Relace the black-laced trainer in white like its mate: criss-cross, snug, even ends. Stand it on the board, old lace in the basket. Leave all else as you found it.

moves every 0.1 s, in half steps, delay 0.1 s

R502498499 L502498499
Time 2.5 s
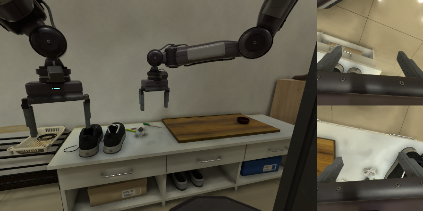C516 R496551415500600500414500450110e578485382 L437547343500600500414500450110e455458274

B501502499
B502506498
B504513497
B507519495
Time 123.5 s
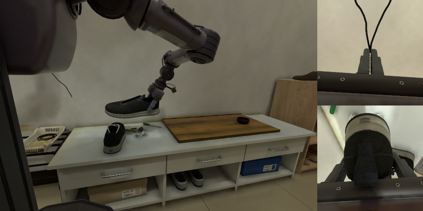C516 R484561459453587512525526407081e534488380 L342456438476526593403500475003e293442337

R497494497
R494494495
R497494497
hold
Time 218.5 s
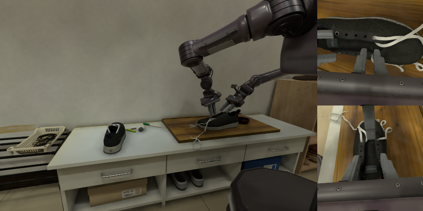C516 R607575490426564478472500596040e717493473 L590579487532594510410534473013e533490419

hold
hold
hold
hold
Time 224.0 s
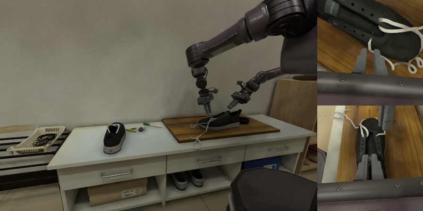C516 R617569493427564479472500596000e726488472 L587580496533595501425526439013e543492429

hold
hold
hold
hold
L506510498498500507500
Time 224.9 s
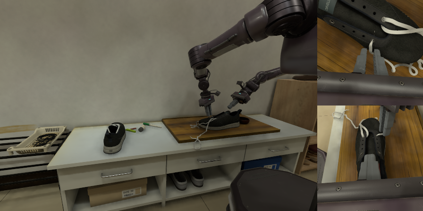C516 R617569493427564479472500596000e726488472 L588585496527596500424521439013e547493431

hold
L501502498500500500496
hold
hold
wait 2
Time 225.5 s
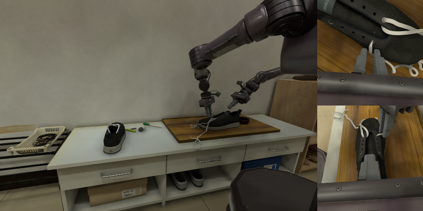C516 R617569493427564479472500596000e726488472 L588585496526596499424521439009e547493431

L502500499500500500497
hold
L500498500500500500497
L499498498
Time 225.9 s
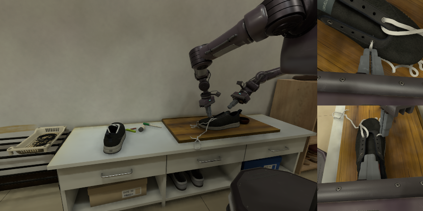C516 R617569493427564479472500596000e726488472 L588586497526596499423520439001e548493432

hold
hold
hold
R494510495506500479500 L499498498502500499505
R486518494511500459500
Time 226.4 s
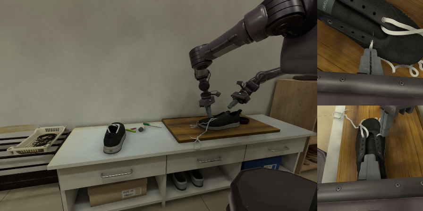C516 R617570493431569480472500596000e724487473 L589586497526596499423521439001e547493431

R481520493515500452500 L499500498
R488522495516500454500
R495526497511500466500
R500530500505500480500
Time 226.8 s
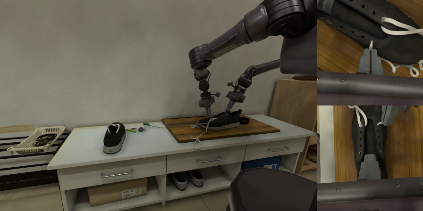C516 R614575492456589487472500596000e709482478 L588586497527596500424521439002e547493431

R506536500502500491500
R508540500 L501498498500498500500
R508542500 L501496498507492504500
R508538500 L501496496515488508500
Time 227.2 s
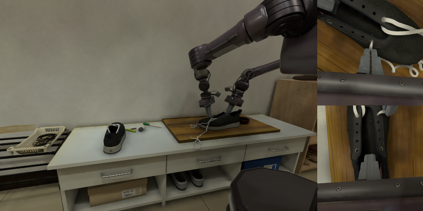C516 R615584492460591488472501596000e705486477 L588585497525597502425521437002e546494430

R506522500 L500494494518486511500e471502471
L501494496520484511500
L503494495519484509500
L503496495519484509500
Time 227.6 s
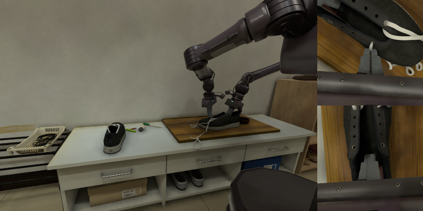C516 R616587492460591488472501596000e705487477 L588585496516597519431525432002e539495423

L501496496520484511500
L500496494518484511500
L500496494518484511500
L500496494517486509500
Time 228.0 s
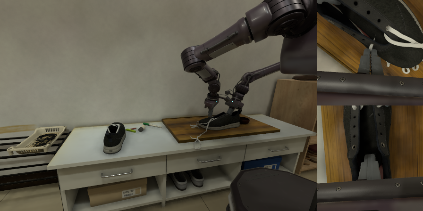C516 R616587492460591488472501596000e705487477 L588584495505594534437529428002e536496417

L501498496512492507500
R500496500
R498482499
R495468497
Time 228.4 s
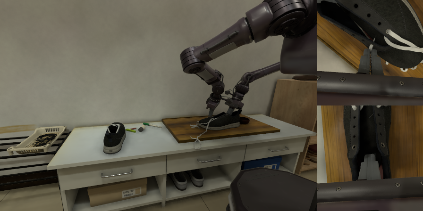C516 R616586492460591488472501596000e705486477 L588584494501592539439532427002e535497416

R493462498
R493460498
R493458498
R494462495
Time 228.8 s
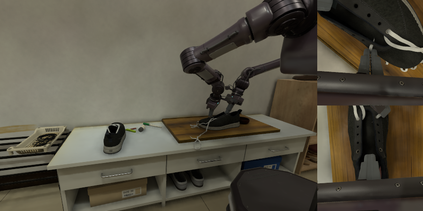C516 R614577492460591488472500596000e706482478 L588584494501592539439532427002e535497416

R497478497
R498492499
hold
hold
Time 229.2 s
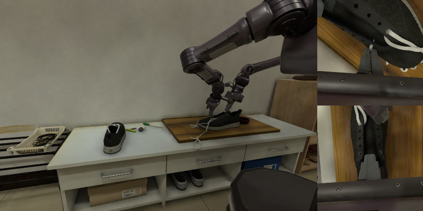C516 R613574492460591488472501596000e707481479 L588584494501592539439532427002e535497416

R497496497496500516500 L500500500500500500510
R491492496493500531500
R493492496490500536500
R490490495488500537500
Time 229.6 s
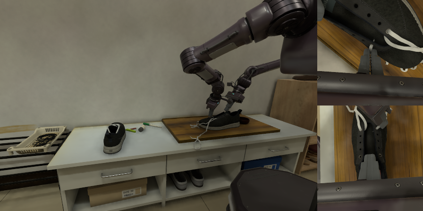C516 R612573491444581484472500596000e714485476 L589583495501592539439532427011e535497416

R489490497488500537500 L499502496
R491492498491500534540 L500500494
R495494497496500522500 L501490489e499510488
L502478485499502498500e497514482
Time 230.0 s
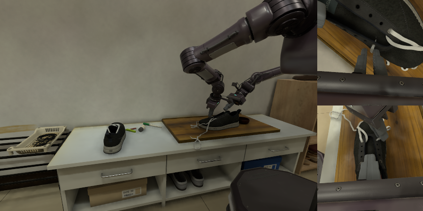C516 R610572491427565479472500596000e720491473 L588583493501592539439531427012e535498415

L505478488496518495500e492502488
L507490490491536492500
L510494491489542491500
R502500499 L511496488487542491500
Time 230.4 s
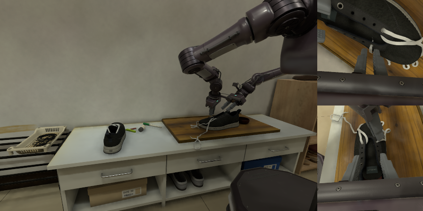C516 R610572491427565479472500596040e720491473 L590580491514594532426531440012e533497413

R502508499 L509496487487544491500
R501516498 L509496489488544489500
R499518498 L511496486488544489500
R499518498 L509496487489540491500
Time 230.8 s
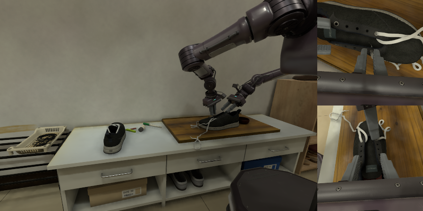C516 R610575491427565479472500596040e719492472 L592579488529594516412533465012e534495416

L504498493494524495500
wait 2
L499498498
R503506497499502498500
hold
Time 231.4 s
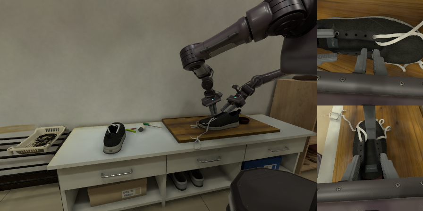C516 R609575491426564479472500596040e719493472 L592579487533594510410534474012e535494418

hold
L503504495491502498500
L506508492484504494500
L508508493481504493500
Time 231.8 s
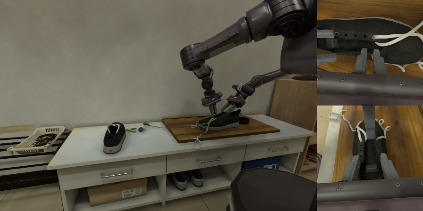C516 R609575491426564479472500596040e719493472 L593580487534594506410534473012e537494421

L506508492482502495500e527496534
L507510496
L508514498
L506516498
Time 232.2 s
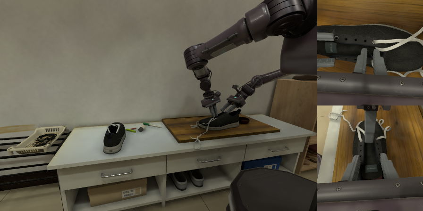C516 R609575491426564479472500596040e719493472 L594583486537593496411534471012e541494425

L506514498500502500500
hold
L502502499
L500500500500498500488
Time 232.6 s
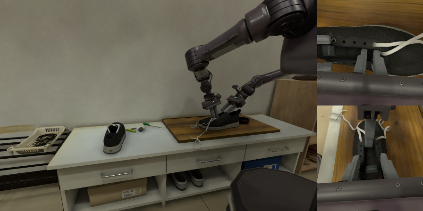C516 R609575491426564479472500596040e719493472 L595585486537593495410534472012e542495425

hold
L499500498500500500500
hold
hold
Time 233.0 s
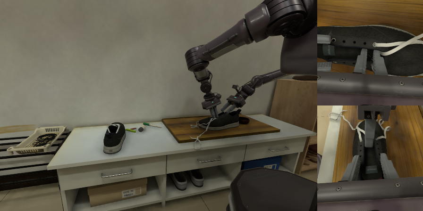C516 R609575491426564479472500596040e719493472 L595585486537593495411534471010e542495425

L502498499
hold
hold
hold
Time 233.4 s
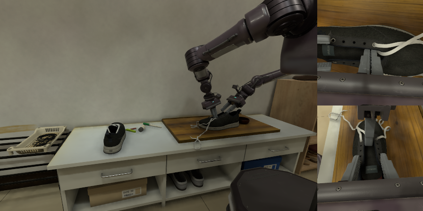C516 R609575491426564479472500596040e719493472 L595585486537593495411534471001e542495425

L499494496489504497500
L498488492477510492500e541480548
L499484490474510491500e545470555
L500484487477510494500e545470547
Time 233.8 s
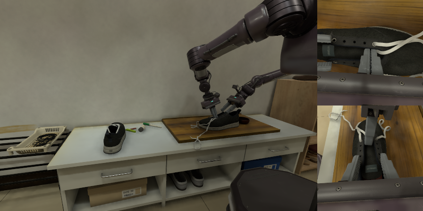C516 R609575491426564479472500596040e719493472 L595584485540590483411535472001e548492433

L497486484487512500500e528476531
L492486481497518505500e506474515
L484486475508530512500e490462507
L480484475515542516500e485452506
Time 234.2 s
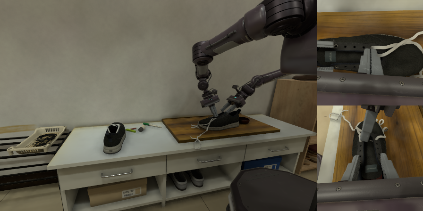C516 R609575491426564479472500596040e719493472 L593581482536589472407531480001e549485437

L479486477520546519500e484458503
L479486477520546519500e483464499
L477484480520546519500e485456498
L476484482518546520500e492454502
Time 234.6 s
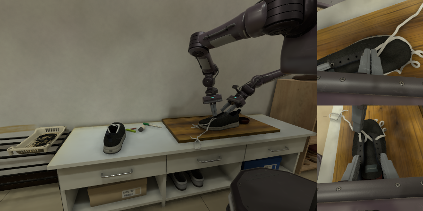C516 R609575491426564479472500596040e719493472 L589578477514596477403518518001e545475436

L472484483517544524500e497464503
L469484486517542528500e501470504
L468484489515540531500e506472507
L466482489515540531500e506472507
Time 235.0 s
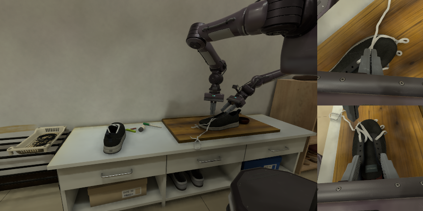C516 R609575491426564479472500596040e719493472 L582574474489599490414495550001e544467437

L466482489515540531500
L464480492515540531500
L464480492515540531500
L467480493517540530500
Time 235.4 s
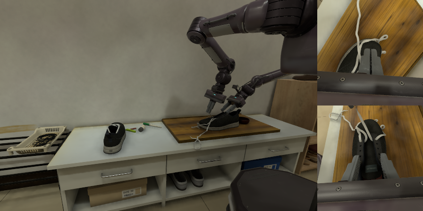C516 R609575491426564479472500596040e719493472 L574570472466594509437470572001e545462438

L469480494517540530500
L469478493516540533500
L469478494516540533500e518490511
L469476493515538529500e512486507
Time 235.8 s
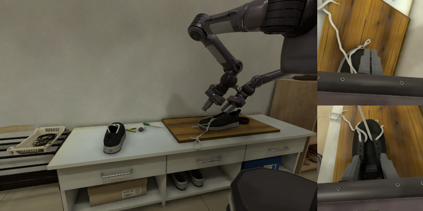C516 R609575491426564479472500596040e719493472 L567566470452581534471449581001e548459439

L456468486510526520500e489478491
L441462478505510511500e450474458
L432458474502502506500
L429458473500502506500
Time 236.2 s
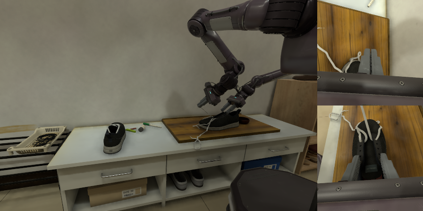C516 R609575491426564479472500596040e719493472 L556558467448572547491441581001e539453432

L432456474e422480404
L437458477501500504500e415502379
L460474485e446512416
Le484508473
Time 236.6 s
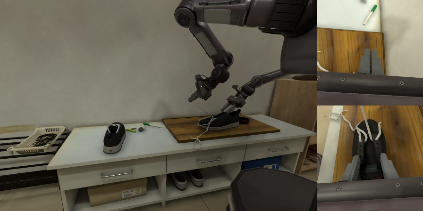C516 R609575491426564479472500596040e719493472 L542550462446570547494441580001e524452411

hold
hold
hold
hold
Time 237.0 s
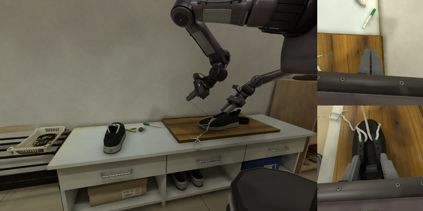C516 R609575491426564479472500596040e719493472 L541549462446570547494441580001e524452411

hold
hold
hold
L500498500
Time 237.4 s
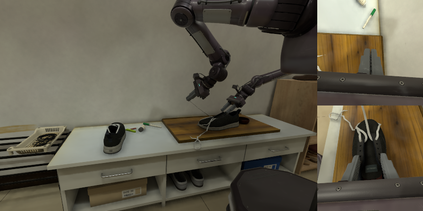C516 R609575491426564479472500596040e719493472 L541549462446570547494441580001e524452411

hold
hold
hold
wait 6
L469478488499502504500e470508427
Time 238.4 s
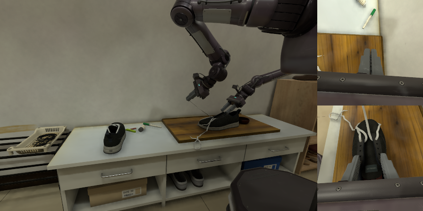C516 R609575491426564479472500596040e719493472 L541549462446570547494441580001e524452411

L437458477500502506500e450510358
R504506499501500498500 L431458472502502506500e461512340
L444464479501502504500e481534349
L451466483499502504500e498572351
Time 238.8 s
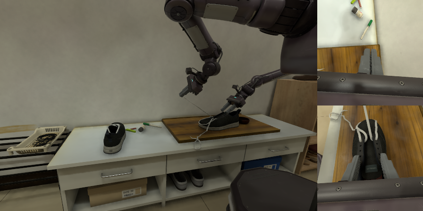C516 R609575491426564478472500596040e719493472 L528541457444568548497440580001e516456378

L449466482499502504500e517592351
L443464477500502506500e533578370
L442460480502502506500e537550399
L432456474500502506500e537520418
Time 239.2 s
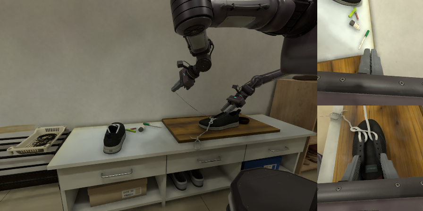C516 R609575491426564478472500596040e719493472 L515533453443566549500440580001e521473349

L428452473500502506500e534512432
L434456475500502506500
L444462479
L458470483501500502500
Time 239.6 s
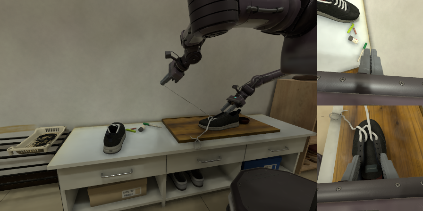C516 R609575491426564478472500596040e719493472 L500524448441564550504441580001e528476337

L473480487
L488490493501500502500
hold
L502498499
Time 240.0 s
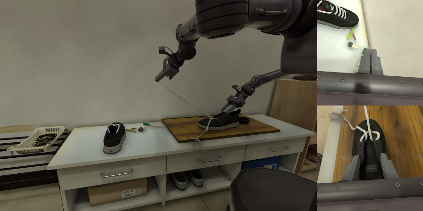C516 R609575491426564478472500596040e719493472 L496521446441563550504440580001e530477334

hold
hold
hold
hold
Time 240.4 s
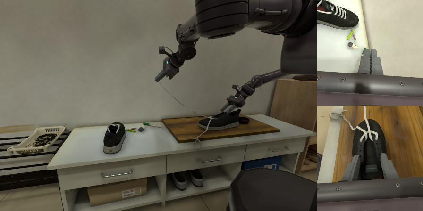C516 R609575491426564478472500596040e719493472 L496521446441563550504440580001e530477334

hold
hold
hold
hold
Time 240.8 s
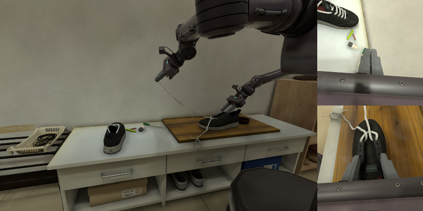C516 R609575491426564478472500596040e719493472 L497521446441563550504440580001e530477334

hold
hold
hold
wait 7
L493492492
